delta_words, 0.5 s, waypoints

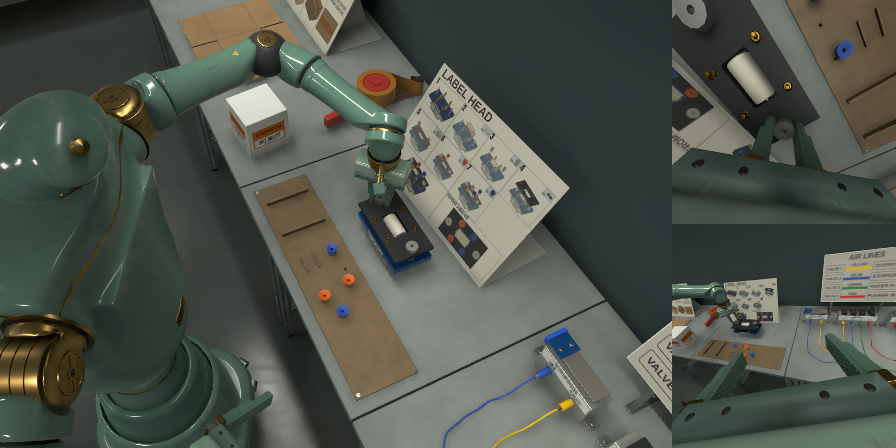R -51 738 211, 66 41 63, 71 -6 -71, 110. L 98 1045 822, 1 100 -1, -93 1 37, 26. Base. Camera 2000, 0 81 58, 100 0 0

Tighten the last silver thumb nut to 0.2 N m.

R left 1 near 1 tipaway 0 L up 2 near 1 tipaway 1 cw 58 tipright 1 close 26 B500499500
